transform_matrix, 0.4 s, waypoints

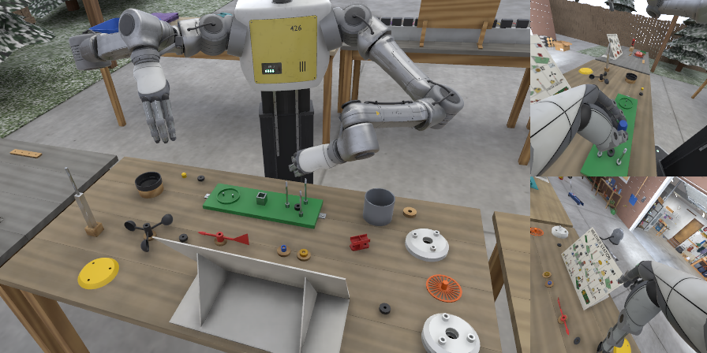R 566 -301 413, 0 0 -100, 97 26 0, 104, tips 9 -10 133, 25 112 135, 6 113 135, -11 113 131. L 456 38 200, -68 -13 -72, -24 97 5, 11, tips 16 -35 134, 25 -63 136, 6 -63 136, -11 -57 131. Base. Camera 1393 -18 847, -80 -5 -59, -1 100 -7
right matrix: -0.259 0.966 -0.001 0.566 0.966 0.259 0.002 -0.301 0.003 -0.001 -1.000 0.413; gripper: 0.104; thumb: 0.009 -0.010 0.133; index: 0.025 0.112 0.135; middle: 0.006 0.113 0.135; ring: -0.011 0.113 0.131
left matrix: -0.690 -0.236 -0.685 0.456 -0.204 0.970 -0.130 0.038 0.695 0.050 -0.717 0.200; gripper: 0.011; thumb: 0.016 -0.035 0.134; index: 0.025 -0.063 0.136; middle: 0.006 -0.063 0.136; ring: -0.011 -0.057 0.131
base: 0.000 0.000 0.000

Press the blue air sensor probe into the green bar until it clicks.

right matrix: -0.260 0.966 -0.001 0.565 0.966 0.260 0.004 -0.301 0.004 0.000 -1.000 0.414; middle: 0.007 0.113 0.135
left matrix: -0.695 -0.208 -0.688 0.454 -0.180 0.977 -0.113 0.017 0.696 0.045 -0.717 0.140; gripper: 0.000; thumb: 0.016 -0.049 0.130; index: 0.023 -0.053 0.133; middle: 0.006 -0.058 0.133; ring: -0.011 -0.058 0.131
